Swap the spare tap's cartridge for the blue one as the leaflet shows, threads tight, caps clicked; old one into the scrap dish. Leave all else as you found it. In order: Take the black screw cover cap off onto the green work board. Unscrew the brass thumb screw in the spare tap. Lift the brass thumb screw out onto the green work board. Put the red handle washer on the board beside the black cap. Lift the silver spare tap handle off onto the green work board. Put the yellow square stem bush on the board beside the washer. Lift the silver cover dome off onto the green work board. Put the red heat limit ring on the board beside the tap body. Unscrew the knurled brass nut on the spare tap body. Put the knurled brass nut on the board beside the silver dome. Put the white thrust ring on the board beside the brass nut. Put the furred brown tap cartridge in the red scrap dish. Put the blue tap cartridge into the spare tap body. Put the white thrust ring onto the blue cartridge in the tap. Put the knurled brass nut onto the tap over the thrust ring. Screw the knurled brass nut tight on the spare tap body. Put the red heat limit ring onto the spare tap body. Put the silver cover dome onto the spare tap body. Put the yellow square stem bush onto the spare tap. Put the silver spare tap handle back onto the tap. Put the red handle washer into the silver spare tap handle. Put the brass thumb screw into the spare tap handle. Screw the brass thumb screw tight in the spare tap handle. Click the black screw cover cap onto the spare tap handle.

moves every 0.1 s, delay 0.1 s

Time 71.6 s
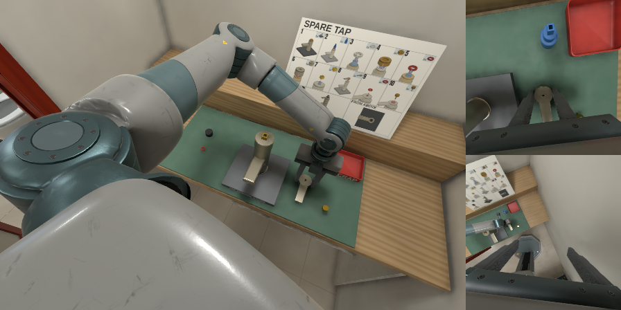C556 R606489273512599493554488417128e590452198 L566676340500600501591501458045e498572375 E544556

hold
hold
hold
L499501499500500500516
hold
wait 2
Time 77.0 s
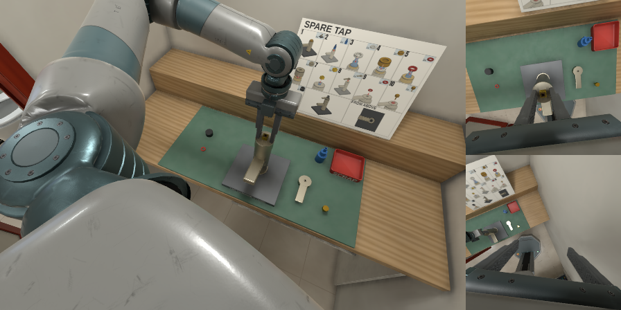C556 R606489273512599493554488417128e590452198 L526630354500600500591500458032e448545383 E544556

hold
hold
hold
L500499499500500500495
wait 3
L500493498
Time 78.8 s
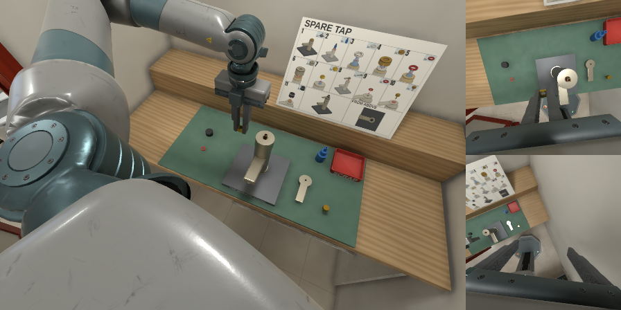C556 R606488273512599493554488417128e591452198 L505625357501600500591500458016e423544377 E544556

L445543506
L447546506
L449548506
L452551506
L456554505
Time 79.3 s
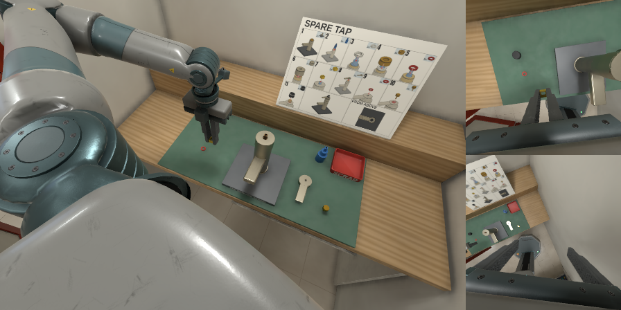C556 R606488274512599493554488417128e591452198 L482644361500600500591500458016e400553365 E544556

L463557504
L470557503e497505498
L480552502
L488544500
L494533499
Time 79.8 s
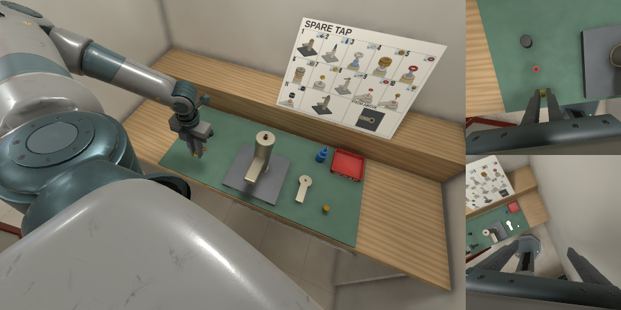C556 R606489274512599493554488417128e591452198 L468668363500600500591500458016e395556361 E544556

L497522498
L499511499
L500504499
hold
hold
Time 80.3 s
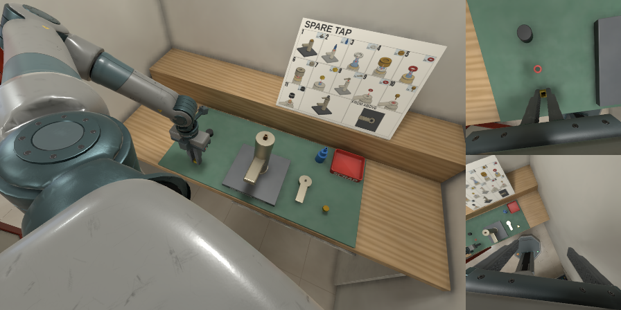C556 R606489274512599493554488417128e591452198 L466678363500600500591500458016e398558363 E544556

hold
L500499499500500500516
hold
hold
L500499498
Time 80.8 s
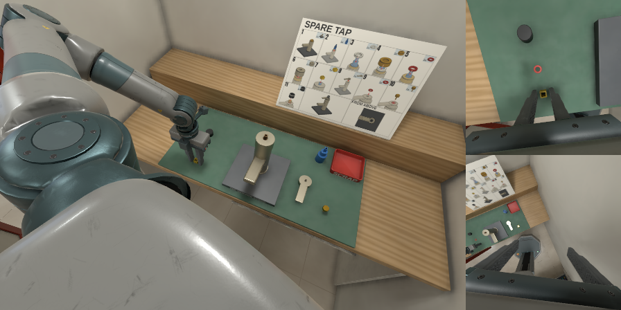C556 R606489274512599493554488417128e591452198 L466678363500600500591500458032e398558363 E544556

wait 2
L500489499
L501476499
L505458498
L512444497
L520437495
L528435494500500500540
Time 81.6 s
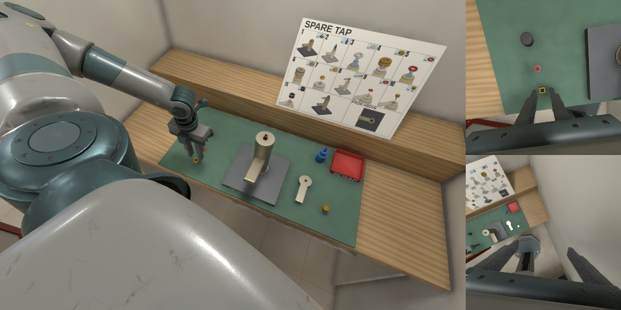C556 R606489274512599493554488417128e591452198 L467667363500600501591500458032e394556360 E544556

L535437493500500501540
L541439493499500501528
L545442492
L548445491
L551447491500501500500
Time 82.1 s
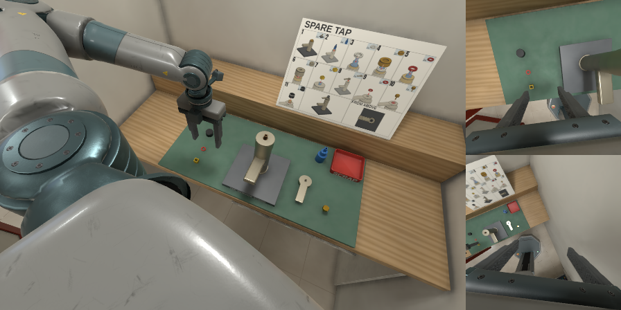C556 R606489274512599493554488417128e591452198 L482641361500600500591500458075e399553364 E544556

L553450490
L556453490e561478529
L558457489
L562464489
L562473489
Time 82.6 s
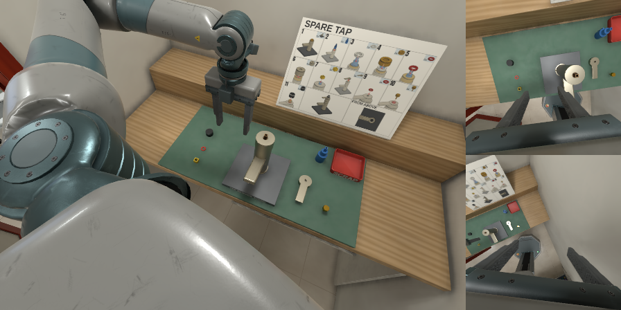C556 R606488274512599493554488417128e591452198 L504620358500600500591500458075e422545376 E544556

L556491490
L545508491
L528518494
L515520496
L505514498
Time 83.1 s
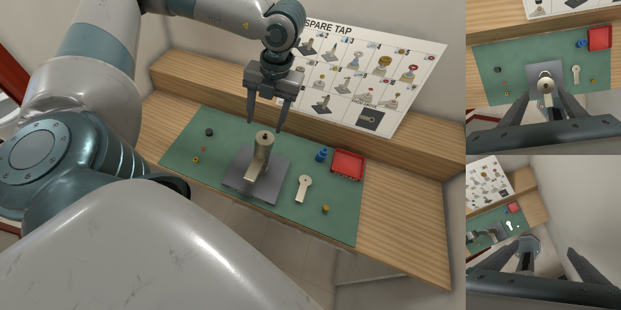C556 R606488273512599493554488417128e590452198 L525617354499600500591501458075e445541383 E544556

hold
hold
hold
hold
L500506498
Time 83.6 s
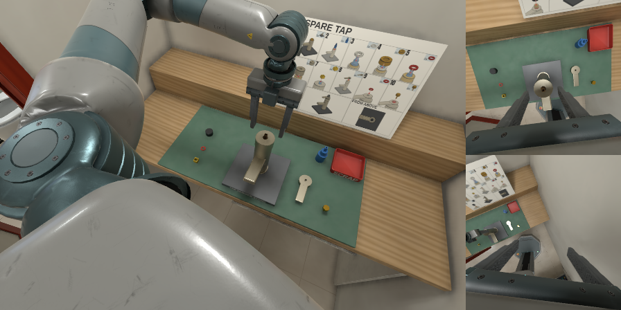C556 R606488273512599493554488417128e590452198 L526621354500600500591500458075e447543383 E544556

L500514498
L499524499e503509501
L499530499
L500531499
L500528498
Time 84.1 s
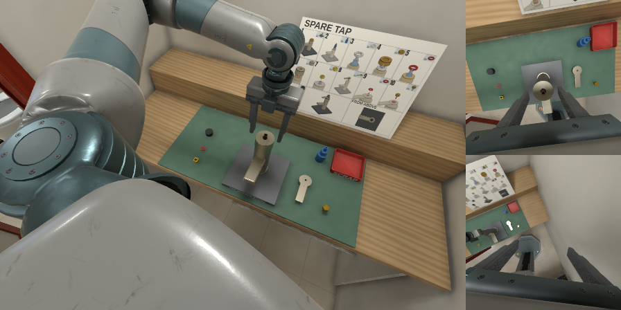C556 R606488274512599493554488417128e590452198 L526628354500600500591500458075e448546383 E544556

L500522499
L500515499
L499509499
hold
hold
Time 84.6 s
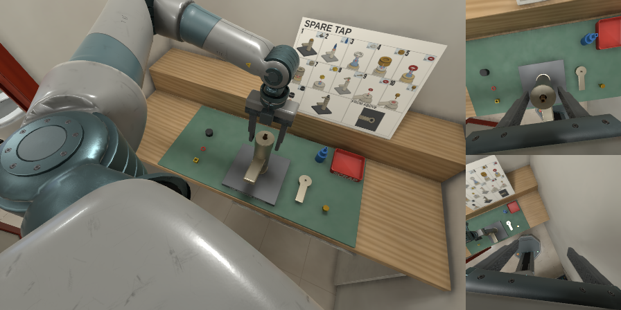C556 R606488273512599493554488417128e590452198 L526637354500600500591500458075e449551383 E544556

L500499498500499500460
L500499498500500500460
L500499498500500500460
L500499498500500500490
L500499498500500500490
L500499498500500500490
hold
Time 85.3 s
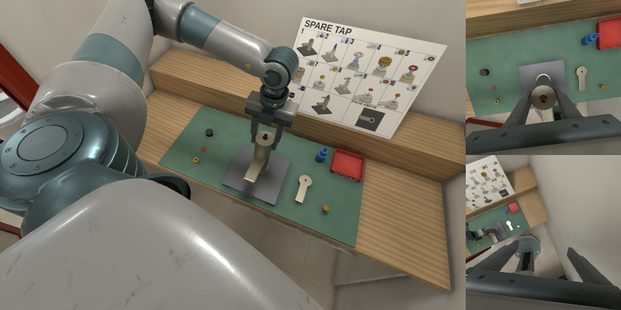C556 R606488273512599493554488417128e590452198 L526638354500600500591500458058e449551383 E544556

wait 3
L500493498
L500485498
L500470498
L500459499
L499447502e496473498
L496443507e492470497
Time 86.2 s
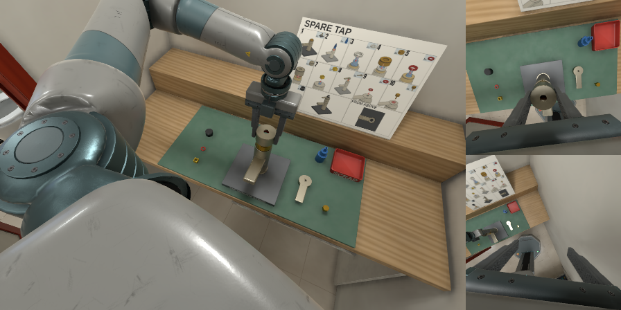C556 R606488273512599493554488417128e590452198 L526628354500600500591500458058e448548383 E544556

L489454521
L482473535
L476499547
L473518553
L473532553
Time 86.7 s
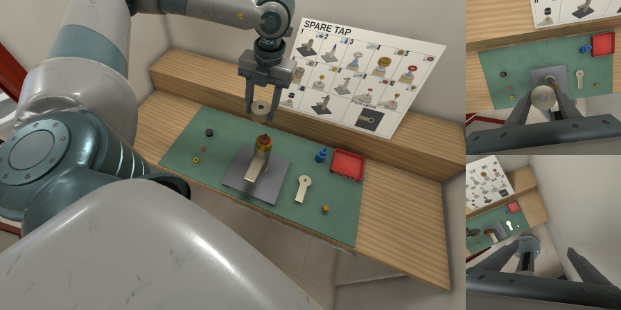C556 R606489273512599493554488417128e590452198 L520616366500600499591500458058e438541381 E544556

L475540550
L477546546e481516495
L478549543e487515497
L480553540
L481556536
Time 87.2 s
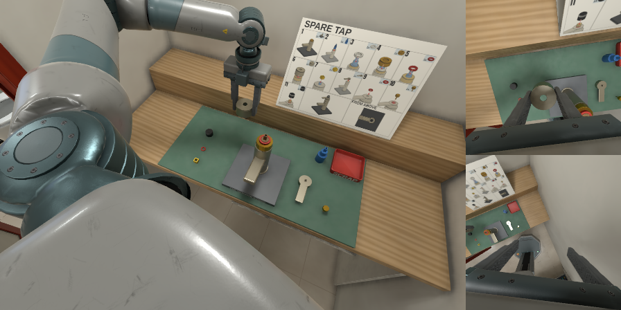C556 R606489273512599493554488417128e591452198 L510634387500600499591500458058e428549379 E544556

L483559532
L486562529
L489563523
L492562517e515521503
L495555510
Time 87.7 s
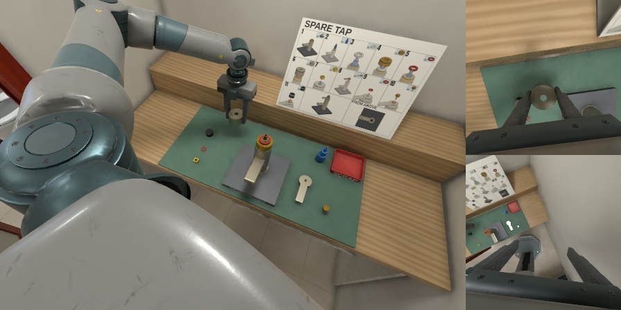C556 R606489273512599493554488417128e591452198 L504659400500600499591500458058e429558378 E544556

L498546504
L499534500
L499522499
L500511499
L500504498
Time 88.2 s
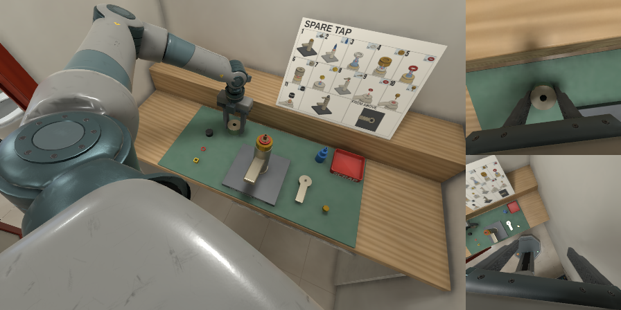C556 R606489273512599493554488417128e591452198 L503676402500600500591500458058e434565379 E544556

hold
hold
L500499498500500500516
hold
hold
hold
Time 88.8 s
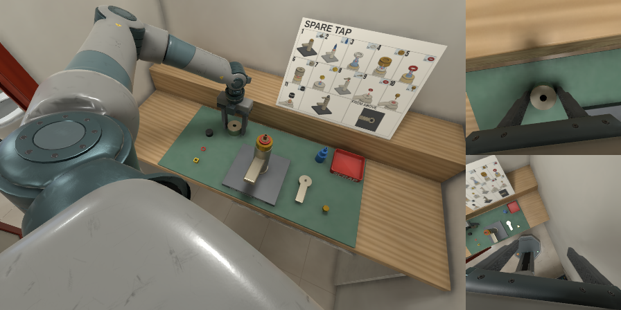C556 R606489273512599493554488417128e591452198 L503677402500600500591500458074e434565379 E544556

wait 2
L500489499
L500478499
L501460498
L502446494
L505437488
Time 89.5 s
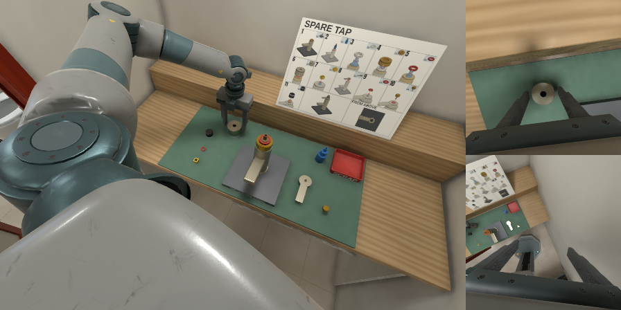C556 R606489273512599493554488417128e590452198 L503669402500600500591500458074e432563379 E544556

L508436481
L512437474e496478500
L515440468500500500476e500478501
L517443463
L518445460
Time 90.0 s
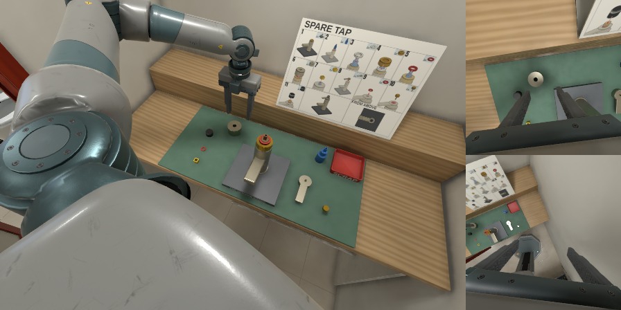C556 R606489273512599493554488417128e591452198 L508643393501600501591500458054e427554378 E544556

L520448457
L521450454
L522454452
L523457449499500501500e528480507
L525463447
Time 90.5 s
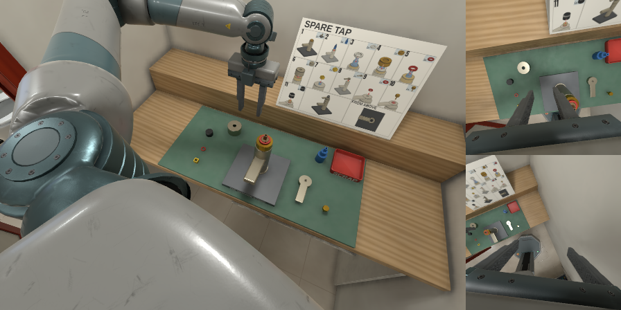C556 R606489273512599493554488417128e591452198 L516623375501600501591500458050e430546379 E544556

L526471446
L523489451
L518505460
L511516474
L506517485
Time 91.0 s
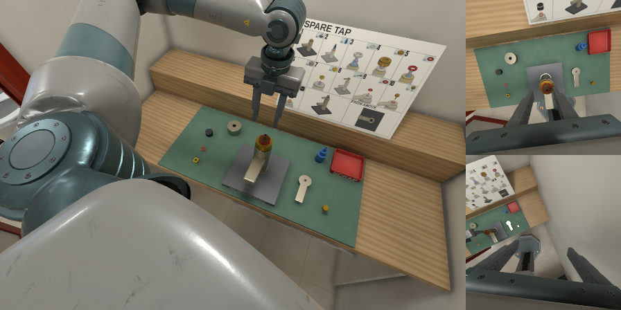C556 R606489273512599493554488417128e590452198 L525616356500600501591501458050e444541382 E544556

L502512493
hold
hold
hold
hold
L500499499
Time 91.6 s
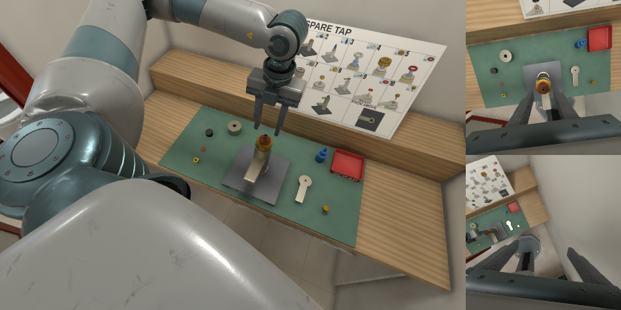C556 R606489273512599493554488417128e590452198 L526620354500600500591500458050e447544383 E544556

L500504499
L500512499
L500521499e503508501
L500527499
L499527498
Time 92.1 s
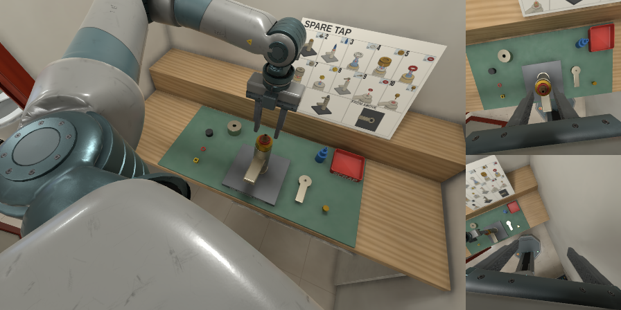C556 R606489273512599493554488417128e590452198 L526625354500600500591500458050e447545383 E544556

L500522498
L499515498
L500507499
L500502499
hold
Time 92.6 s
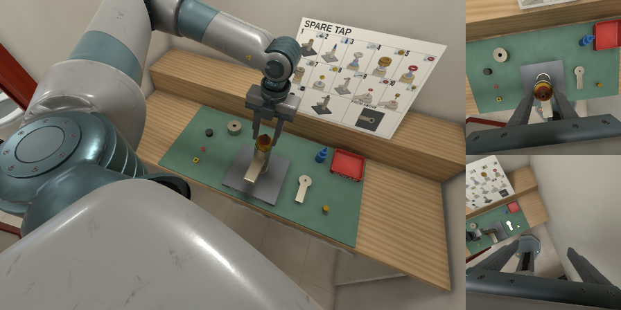C556 R606489273512599493554488417128e590452198 L526632354500600500591500458050e448549383 E544556

L500499499500500500476
hold
hold
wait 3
L500493498
L500486498
